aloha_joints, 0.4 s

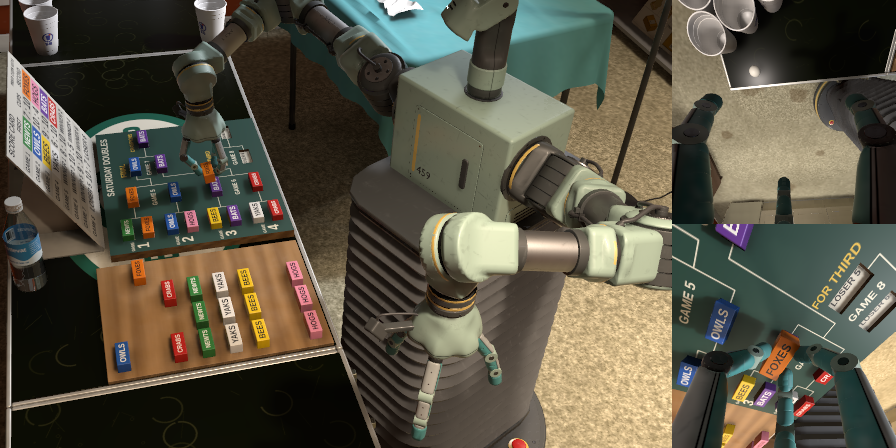R joints 55 102 -74 112 -110 86 8, 256 -543 772, -6 8 -100, -91 41 8, 26, tips 0 -25 147, 16 11 145, -16 11 144. L joints 131 50 -116 84 -108 123 -102, 496 364 1044, 0 0 -100, 0 -100 0, 142, tips 0 82 147, 71 -41 147, -71 -41 147. Torso joints 243. Base. Camera 1122 836 1928, -52 -57 -63, -76 65 5
[2.283, 0.868, -2.028, 1.465, -1.888, 2.144, -1.786, 1.00, 0.000, 0.082, 0.147, 0.071, -0.041, 0.147, -0.071, -0.041, 0.147, 0.958, 1.787, -1.293, 1.954, -1.919, 1.501, 0.148, 0.19, 0.000, -0.025, 0.147, 0.016, 0.011, 0.145, -0.016, 0.011, 0.144, 0.243, 0.000, 0.000, 0.000]

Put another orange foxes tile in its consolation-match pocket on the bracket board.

[2.281, 0.866, -2.028, 1.463, -1.888, 2.143, -1.787, 1.00, 0.000, 0.082, 0.147, 0.071, -0.041, 0.147, -0.071, -0.041, 0.147, 0.933, 1.948, -1.446, 1.824, -1.743, 1.345, -0.132, 0.08, 0.000, -0.017, 0.144, 0.015, 0.006, 0.144, -0.016, 0.006, 0.144, 0.243, 0.000, 0.000, 0.000]
